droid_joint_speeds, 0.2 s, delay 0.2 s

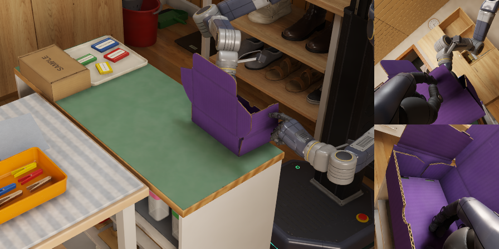R joints 26 62 -76 93 55 -67 12, 496 16 858, 0 1 -100, 65 76 0, 22, tips 15 28 124, 24 65 125, 6 65 125, -10 40 66, -21 39 60. L joints 56 48 -52 62 122 -98 -86, 484 217 909, 6 -74 -67, -5 66 -75, 0, tips 32 -78 95, 28 -111 121, 6 -40 64, -10 -38 59, -22 -38 55. Torso joints 509. Base. Camera 1479 1179 1954, -47 -65 -59, -82 57 1

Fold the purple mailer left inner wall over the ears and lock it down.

[0.00, 0.00, 0.00, 0.00, 0.00, 0.00, 0.00, 0.94, 0.000, 0.000, 0.000, 0.000, 0.000, 0.000, 0.000, 0.000, 0.000, 0.000, 0.000, 0.000, 0.000, 0.000, 0.000, -0.02, 0.01, 0.01, -0.05, 0.00, -0.01, -0.03, 1.00, 0.000, 0.000, 0.000, 0.004, 0.011, -0.001, 0.000, 0.000, 0.000, 0.000, 0.000, 0.000, 0.000, 0.000, 0.000, 0.000, 0.000, 0.000, 0.00]
